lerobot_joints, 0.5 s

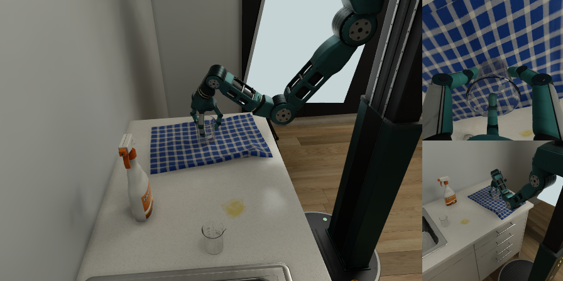R joints 5 29 99 -24 -94 -150, 551 -88 61, 0 0 -100, -71 70 0, 62, tips 0 -38 152, 34 20 152, -36 21 152. Torso joints 719. Camera 548 929 688, -1 -83 -56, -100 5 -5
{"j1.pos": 5.3, "j2.pos": 28.6, "j3.pos": 99.1, "j4.pos": -24.1, "j5.pos": -94.4, "j6.pos": -149.7, "grip.pos": 42, "thumb_x.pos": 0.0, "thumb_y.pos": -37.7, "thumb_z.pos": 152.1, "index_x.pos": 34.4, "index_y.pos": 19.9, "index_z.pos": 152.1, "middle_x.pos": -35.6, "middle_y.pos": 20.6, "middle_z.pos": 152.0, "t1.pos": 718.6}

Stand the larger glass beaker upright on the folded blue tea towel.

{"j1.pos": 5.3, "j2.pos": 28.6, "j3.pos": 98.4, "j4.pos": -24.0, "j5.pos": -93.9, "j6.pos": -149.4, "grip.pos": 32, "thumb_x.pos": 0.0, "thumb_y.pos": -16.9, "thumb_z.pos": 145.4, "index_x.pos": 8.2, "index_y.pos": 5.3, "index_z.pos": 141.6, "middle_x.pos": -8.5, "middle_y.pos": 5.0, "middle_z.pos": 141.5, "t1.pos": 718.5}
